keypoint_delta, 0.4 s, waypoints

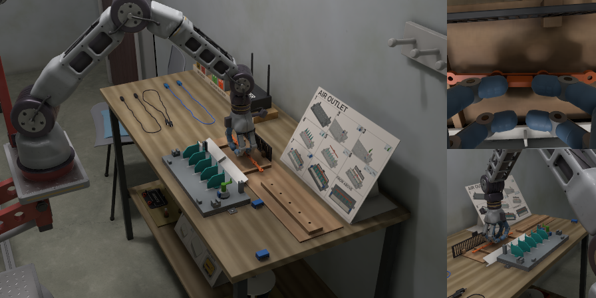R 41 952 1531, 0 100 0, 41 0 -91, 20, tips 19 -19 131, 18 17 131, -18 11 130, -18 -12 130. Base. Camera 980, -1 52 85, 100 1 0

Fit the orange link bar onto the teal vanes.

R486502493505500486492500515t500502499i500496498m500498499r500502499 B500500500
